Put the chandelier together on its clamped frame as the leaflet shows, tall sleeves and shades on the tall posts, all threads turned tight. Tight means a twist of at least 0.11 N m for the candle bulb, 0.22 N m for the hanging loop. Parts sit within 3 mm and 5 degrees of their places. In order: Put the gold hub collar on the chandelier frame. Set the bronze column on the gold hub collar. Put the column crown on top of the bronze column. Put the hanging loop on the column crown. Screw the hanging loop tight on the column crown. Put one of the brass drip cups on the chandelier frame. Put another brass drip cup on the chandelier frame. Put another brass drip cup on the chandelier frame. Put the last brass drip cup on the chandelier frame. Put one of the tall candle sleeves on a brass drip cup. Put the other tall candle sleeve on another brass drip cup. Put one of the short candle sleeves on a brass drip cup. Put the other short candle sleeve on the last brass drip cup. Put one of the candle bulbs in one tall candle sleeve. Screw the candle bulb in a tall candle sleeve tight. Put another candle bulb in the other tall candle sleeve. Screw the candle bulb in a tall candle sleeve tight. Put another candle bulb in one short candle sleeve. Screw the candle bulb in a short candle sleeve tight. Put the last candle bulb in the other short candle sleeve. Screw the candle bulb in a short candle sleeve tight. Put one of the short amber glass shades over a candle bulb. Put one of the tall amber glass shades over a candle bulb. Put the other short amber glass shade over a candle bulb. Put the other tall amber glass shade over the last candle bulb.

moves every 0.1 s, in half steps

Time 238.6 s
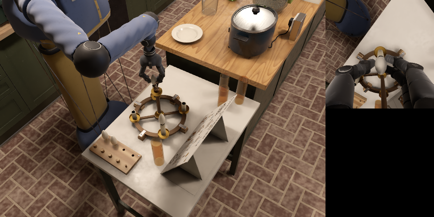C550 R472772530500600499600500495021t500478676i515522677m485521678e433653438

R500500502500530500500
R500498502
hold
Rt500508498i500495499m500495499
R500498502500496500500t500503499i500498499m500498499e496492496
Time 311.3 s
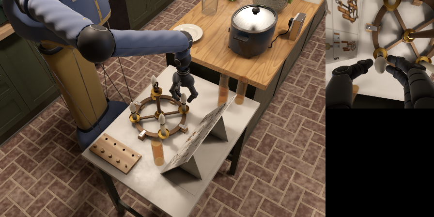C550 R512781503500600500412500547035t500471677i515528678m485528678e439641443

R498498504498398500500e511468513
R496496504500398500500
R498496506500398502500
R496498504498396502500e515470519
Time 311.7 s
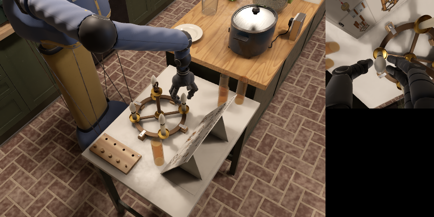C550 R512781503500600500406500465035t500471677i515528678m485528678e442634446

R498496504498398500500
R496496504500398500500e514464521
R496498504500398500500
R498496502500398500500
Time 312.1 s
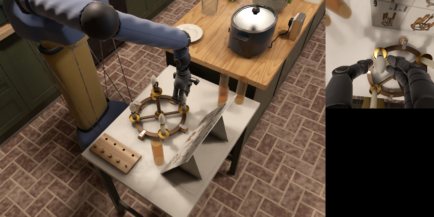C550 R511781504500600500456500410035t500471677i515528678m485528678e445625451

R498496500500398500500e516466527
R496498502498398500500
R496496500498396500500
R496496502500402502500
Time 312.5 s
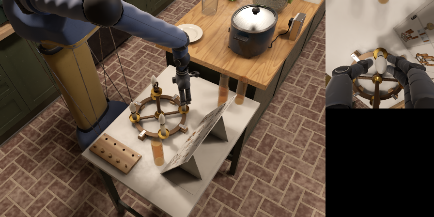C550 R511781503500600499529499404035t500471677i515528678m485528678e448617457

R498496500500436500500
R498498502500474500500
hold
R500498502500500500500
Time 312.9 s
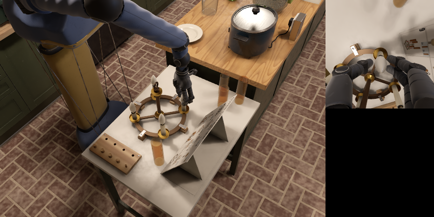C550 R511781503500600500547500412035t500471677i515528678m485528678e449615459

hold
Rt500504500i500496500m500496500
R498496504500506500500t500505500i500495500m500495500
R498496504500512500500t500505500i500495500m500495500e495520486
R500498502500518500500t500505500i500494500m500495500
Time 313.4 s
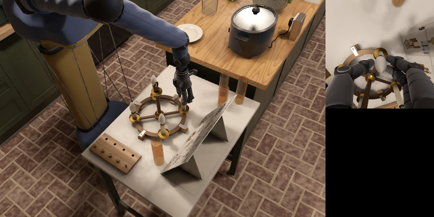C550 R511781503500600500545500411027t500475677i515525678m485524678e448616458

R500498502500524500500t500505500i500499500m500495500
R500498504500552500500t500501500m500495500
R500498504500584500500t500502499i500498499m500499499
R500500502500602500500t500505498i500494498m500497498
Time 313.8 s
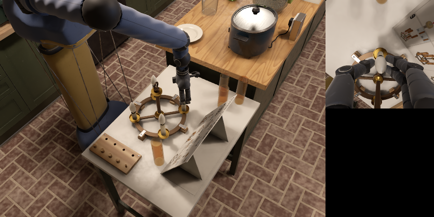C550 R511781503500600500508500400024t500476677i515524679m485521679e446621454

R500500502500604500500t500509497i500492498m500495498
R500498502500604498500t500511496i500491497m500493498e488540479
R500498502500604498500i500492498
R502498502500604500500m500495499
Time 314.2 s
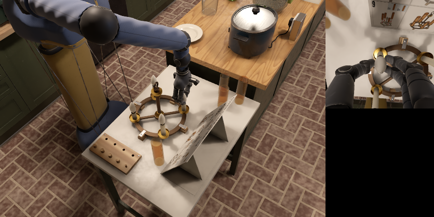C550 R512781503501600500437500422021t500477677i515522678m485519678e443629449

R502498502500604500500
R502498500500606500500e491542485
R500498500500606500500
R500498500500604500500
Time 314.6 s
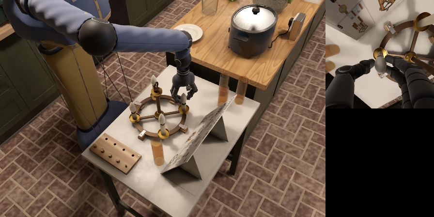C550 R512781503500600500401500488021t500477677i515522678m485519678e441637445

R498498500500604498500e489538487
R498498498500604498500
R498498498500602500500
R498498498500602500500e491536491
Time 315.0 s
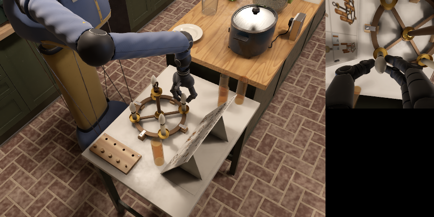C550 R512781503500600500420500559021t500477677i515522678m485519678e438645442

R496498500500600500500
R496498500500600498500
R496498500500600498500e489534489
R494498500500600500500
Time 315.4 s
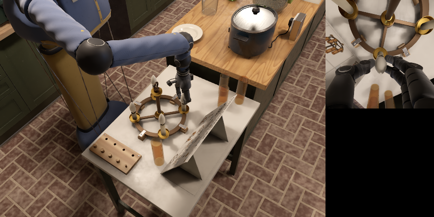C550 R512781502501600500471500596021t500477677i515522678m485520678e435651439

R494498500500600500500e494532494
R494498502500600500500
R494498502500600500500e494528496
R494498502500600500500
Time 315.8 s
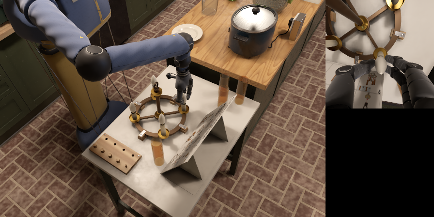C550 R512781502500600500551500586021t500478676i515523678m485520678e433657438

R494498504500598500500
R494498504500600500500t500509497i500491497m500493497e492532497
R496500506500600500500
R496498506500598500500e498522500
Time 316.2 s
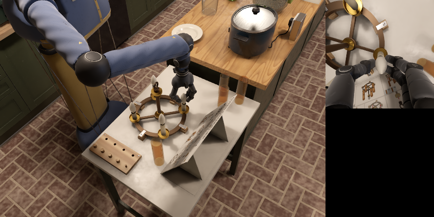C550 R511782502500600500595500531021t500478676i515523678m485520678e431663437

R496498506500600500500
R498498506500600500500
R498498504500574500500
R498498504500536500500
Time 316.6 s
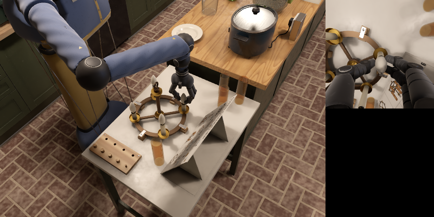C550 R511782502500600500595500470021t500478676i515523678m485520678e430668437

hold
hold
Rt500508497e500496500
R498496502500494500500t500504499i500496499m500497499e504486502
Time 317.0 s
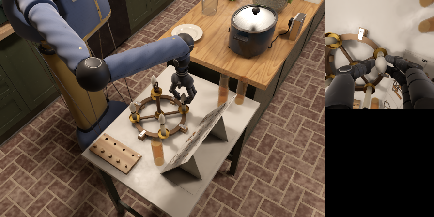C550 R511782503500600500593500462021t500478676i515523678m485520678e430668437

R498496502500484500500t500499500i500501500m500501500e510470503
R498496502498458500500t500498500i500501500m500502500e508460501
R500496502498434500500t500497500i500503500m500503500
R502496502500420500500t500496500i500503500m500504500e504474502
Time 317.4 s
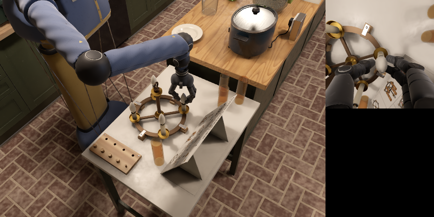C550 R511781502500600499599500489025t500476677i515526679m485522678e432661438

R500498502500410500500t500495500i500503500m500505500
R500494500500402500500
R500496500498400502500e508476505
R502498502498398500500i500500499
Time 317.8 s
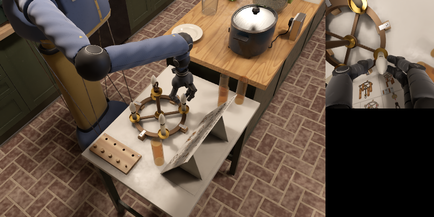C550 R511781502500600500584500555034t500471677i515528679m485527678e434656438

R502498502498398500500e513470507
R502496502500398500500
R502496502500402500500
R500500504498408502500
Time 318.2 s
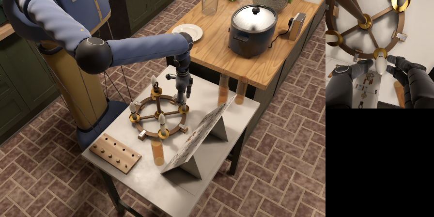C550 R511782502500600500525500597034t500471677i515528678m485527678e435650440

R500496504498412500500
R502496504500410500500
R500496502500404500500
R500498504498400500500
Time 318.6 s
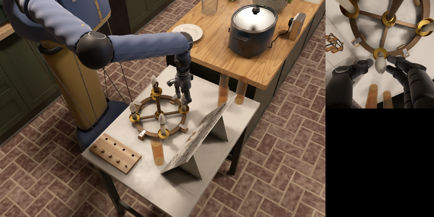C550 R512782502500600500468500595034t500471677i515528678m485527678e437645441

R500496506498400500500
R500496506498400500500e513468513
R498498506500398500500
R498496504500400500500
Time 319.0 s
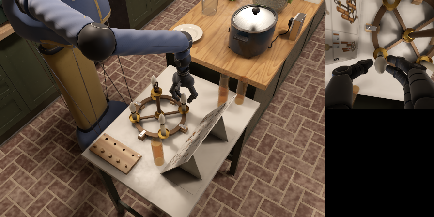C550 R512781503501600500408501540034t500471677i515528678m485527678e440638444

R496498504498400502500e515468519
R498496504498398500500
R498496506498398500500
R498496504500396500500e511466517
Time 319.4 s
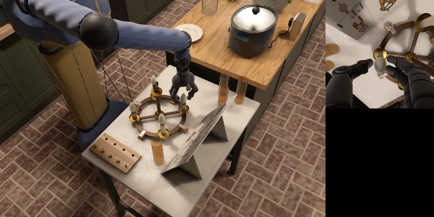C550 R512782503500600499405500468034t500471677i515528678m485527678e443631448

R498498504500394500500
R496498502498394500500
R496498502498394502500e516466525
R498496502500394502500
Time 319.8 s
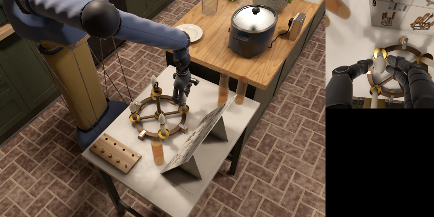C550 R511782503500600499455500411034t500471677i515528678m485527678e446623453

R498496502500394500500e516462529
R496496500500394500500
R496496502498396500500
R496496502498418500500
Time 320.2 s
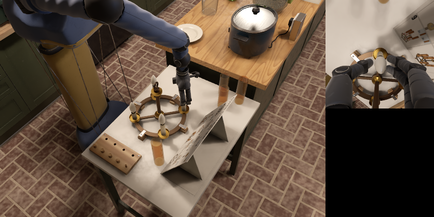C550 R511782503500600500530500405034t500471677i515528678m485527678e449615460

R498498502500458500500
hold
hold
hold
